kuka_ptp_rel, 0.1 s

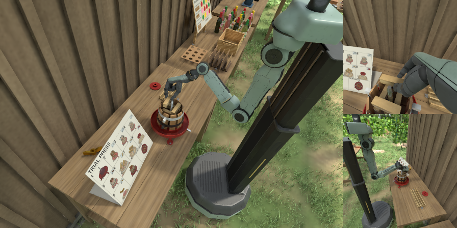R joints 33 -4 127 32 -85 8, 518 -100 263, 23 48 -85, 92 -39 3, 7, tips 20 37 148, 21 72 150, 8 54 76, -13 51 68. Torso joints 784. Base. Camera 518 817 1158, -2 -66 -75, -99 -7 8

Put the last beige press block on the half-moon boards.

PTP_REL {A1 -0.06, A2 -0.18, A3 -0.24, A4 0.00, A5 0.39, A6 -0.19}
GRIP(0.0)
